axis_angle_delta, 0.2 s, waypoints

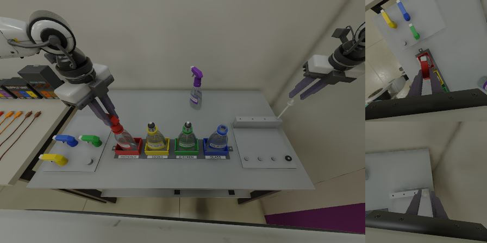R 585 -433 968, 27 -5 -96, -20 -98 -1, 30. L 417 264 970, 0 0 -100, 96 -28 0, 21. Base. Head 3 52. Camera 145 4 1324, 61 4 -79, 6 -100 0

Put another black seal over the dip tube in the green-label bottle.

right position: 0.0 0.0 0.0
left position: 0.0 0.0 0.0; rotation: 0.00 0.00 -1.00 3.3; gripper: 0.0
base: 0.0 0.0 0.0
head: -0.1 0.0
